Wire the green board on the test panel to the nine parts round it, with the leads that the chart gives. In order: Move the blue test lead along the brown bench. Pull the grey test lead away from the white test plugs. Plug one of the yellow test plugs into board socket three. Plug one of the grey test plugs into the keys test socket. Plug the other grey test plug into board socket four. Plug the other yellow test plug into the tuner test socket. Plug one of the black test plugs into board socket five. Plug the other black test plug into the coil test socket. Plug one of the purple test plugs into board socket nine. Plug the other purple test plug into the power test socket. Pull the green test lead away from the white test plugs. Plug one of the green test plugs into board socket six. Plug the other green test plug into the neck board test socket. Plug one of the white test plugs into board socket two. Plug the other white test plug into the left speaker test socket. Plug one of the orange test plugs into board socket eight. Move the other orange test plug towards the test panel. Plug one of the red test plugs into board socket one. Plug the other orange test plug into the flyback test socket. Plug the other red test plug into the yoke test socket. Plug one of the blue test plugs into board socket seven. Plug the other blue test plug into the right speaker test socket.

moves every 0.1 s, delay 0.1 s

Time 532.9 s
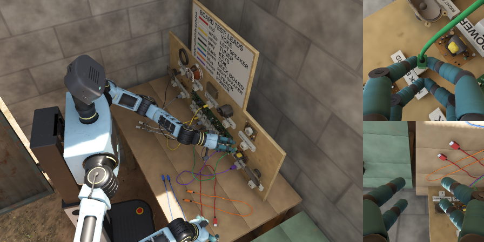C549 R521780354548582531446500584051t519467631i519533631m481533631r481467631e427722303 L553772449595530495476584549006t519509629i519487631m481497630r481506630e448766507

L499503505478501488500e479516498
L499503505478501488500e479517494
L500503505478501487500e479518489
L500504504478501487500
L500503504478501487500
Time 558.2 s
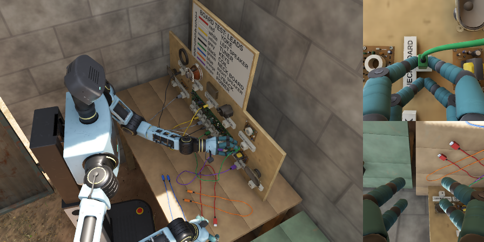C549 R521780354548582531446500584051t519467631i519533631m481533631r481467631e427722303 L557772450600498496502600502007t519511630i519487630m481496630r481507630e435779489

L502500503i501519491
L502499503
L502499503
L502499503
L502499503
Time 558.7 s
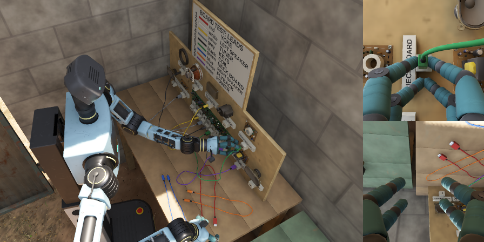C549 R521780354548582531446500584051t519467631i519533631m481533631r481467631e427722303 L558772450600498496502600502007t519511630i519487630m481496630r481507630e436778489

L502499503
L503499503t500486494i501521490m500520488r500480488
L502499503t499484492i501525487m500524484r500476485
Lt499481491i501529484m500527481r500472482
Lt500479488i501532480m500531477r500469478
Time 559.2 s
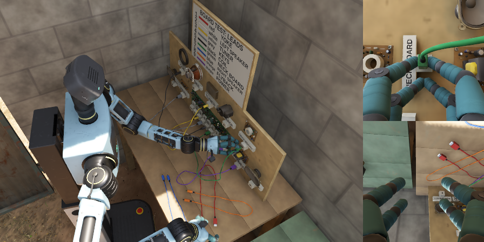C549 R520780354548582531446500584051t519467631i519533631m481533631r481467631e427722303 L559772450600498496502600502007t519510630i519487630m481496630r481507630e436778489

L501500502t500477487i501535477m500533474r500466475
L500500502t500474485i501538473m500536470r500463471
L499500502t500475485i501538473
L498499502i501538473
L499498501i501538473
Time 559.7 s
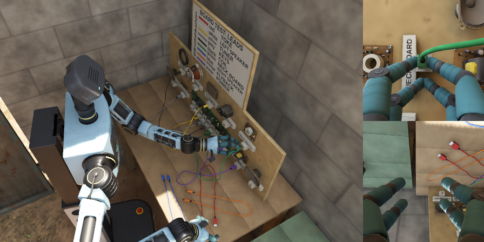C549 R521780354548582531446500584051t519467631i519533631m481533631r481467631e427722303 L558772451600498496502600502006t519510629i519487630m481497630r481506630e436778489

hold
L499499499
hold
L500499500t500477487i501536476m500534473r500466474
L501499501t500482491i501529483m500527481r500473482
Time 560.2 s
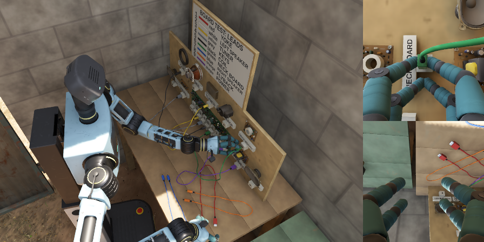C549 R521780354548582531446500584051t519467631i519533631m481533631r481467631e427722303 L559772450600498496502600502006t519510629i519487630m481497630r481506630e436778489

L502499502t500488495i501521490m500519488r500481489
Li501521490m500520488r500480489
L502499503t500484493i501525487m500524485r500476486
L501500503t500481491i501529484m500527481r500472482
L500501502t500479489i501532480m500531477r500469478
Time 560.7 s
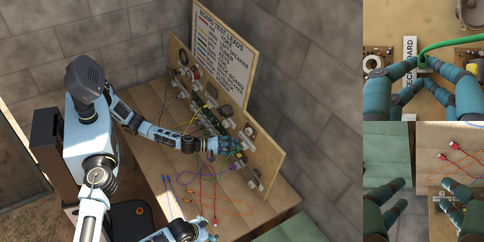C549 R520780354548582531446500584051t519467631i519533631m481533631r481467631e427722303 L559772450600498496502600502007t519510630i519487630m481496630r481506630e436778489

L500502502t499477487i501536477m500533474r500466475
Lt499475485i501539473m500536470r500463471
L499501502i501538473
L498501502t500475485i501538473
L498501503i501538473
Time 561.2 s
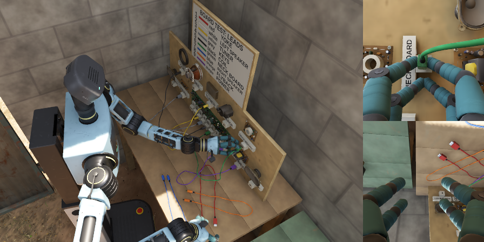C549 R521780354548582531446500584051t519467631i519533631m481533631r481467631e427722303 L559772450600498496503600502006t518510629i519487630m481497630r481506630e436778489

L497501502
L497499501t500480489i501533480m500530477r500469478
L499498501t500485493i501525487m500523485r500477486
Lt500489496i501519491m500518490r500482490
L502498502i501519491
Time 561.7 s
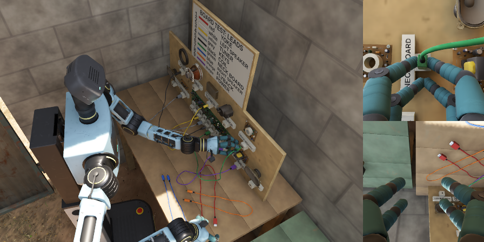C549 R521780354548582531446500584051t519467631i519533631m481533631r481467631e427722303 L558773451600498496502600502007t518510629i519487631m481496630r481506630e436778489

L502499502i501519491
L503499503t500486494i501521490m500520488r500480489
L502499503t500484492i501525487m500524484r500476485
L501499504t500481490i501529484m500528481r500472482
L500498504t500479488i501533480m500531477r500469478
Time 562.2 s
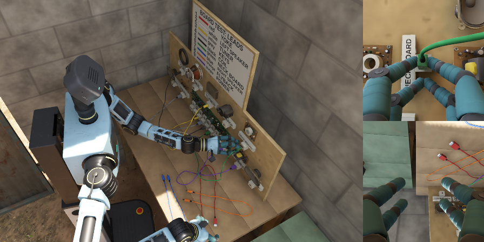C549 R520780354548582531446500584051t519467631i519533631m481533631r481467631e427722303 L559773451600498496502600502007t518510630i519487631m481496630r481506630e436778489

L499498503t500477486i501536476m500534473r500466474
L500499502t500475485i501539473m500536470r500463471
L501500501
L502500502i500539472
hold
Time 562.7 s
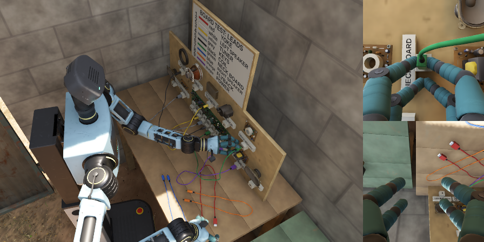C549 R521780354548582531446500584051t519467631i519533631m481533631r481467631e427722303 L559772451600498496502600502006t518509629i519487631m481497630r481506630e436778489

L502499503
hold
L503500504500500500500
L503500504500501500500
L502499503
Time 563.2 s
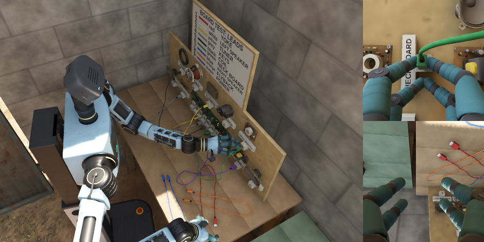C549 R520780354548582531446500584051t519467631i519533631m481533631r481467631e427722303 L559772451600498495502600502006t518509629i519487631m481497630r481506630e436778489

L501500503
L500500503
L499499503
L499498502
L500498501
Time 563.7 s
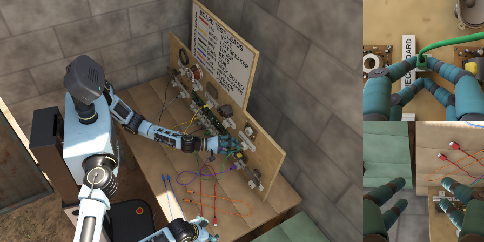C549 R521780354548582531446500584051t519467631i519533631m481533631r481467631e427722303 L559772451600498494502600502006t518509629i519487631m481497630r481506630e436778490

L500499499
hold
L499499500
L498500500
L499500500
